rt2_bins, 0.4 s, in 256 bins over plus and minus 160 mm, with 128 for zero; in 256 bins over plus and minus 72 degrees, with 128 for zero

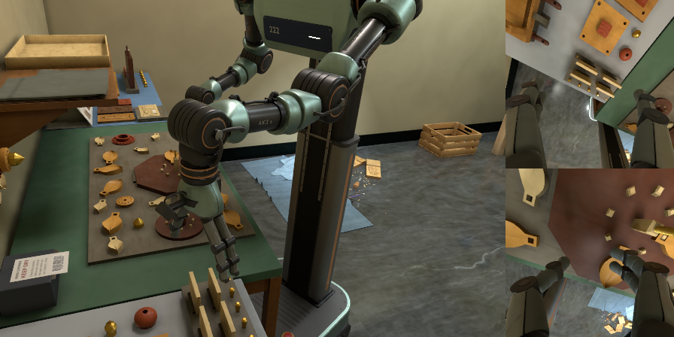R 214 -297 81, 0 0 -100, -3 -100 0, 58, tips 0 -38 145, 12 37 146, -12 37 146. L 656 237 262, 0 0 -100, 0 -100 0, 126, tips 0 75 145, 12 -74 147, -12 -74 147. Base. Camera 1009 666 720, -66 -59 -47, -69 72 5

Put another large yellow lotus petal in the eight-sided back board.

0 161 157 124 128 128 174 136 128 128 128 128 128 128 128 128 128 128 129 128 128 128 128 0 128 128 128 128 128 128 128 128 128 128 128 128
